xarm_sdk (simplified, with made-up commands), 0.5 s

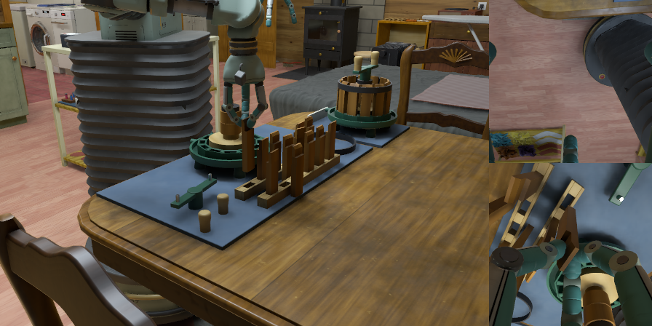R 458 -496 886, 2 0 -100, -92 39 -2, 2, tips 0 -13 145, 5 5 144, -5 5 145. L 413 197 1044, 0 0 -100, 0 -100 0, 142, tips 0 82 147, 71 -41 147, -71 -41 147. Base. Camera 664 -1477 1186, -19 91 -37, 98 20 -1
right.set_servo_cartesian([458.4, -495.8, 885.9, -179.0, 0.2, -112.8])
right.set_gripper_position(11)
right.move_thumb(0.0, -12.7, 145.4)
right.move_index(5.2, 4.9, 144.4)
right.move_middle(-4.7, 4.9, 144.8)
left.set_servo_cartesian([413.4, 196.7, 1044.1, 180.0, 0.1, 0.0])
left.set_gripper_position(850)
left.move_thumb(0.0, 82.0, 146.6)
left.move_index(71.1, -41.0, 146.5)
left.move_middle(-71.1, -41.0, 146.5)
base.move(0.0, 0.0, 0.0)

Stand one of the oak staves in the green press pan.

right.set_servo_cartesian([436.7, -411.4, 967.5, -179.3, 0.2, -89.4])
right.set_gripper_position(212)
right.move_thumb(0.0, 16.2, 125.5)
right.move_index(-26.0, -15.1, 113.2)
right.move_middle(26.2, -15.2, 111.9)
left.set_servo_cartesian([413.4, 196.7, 1044.0, 180.0, 0.1, 0.0])
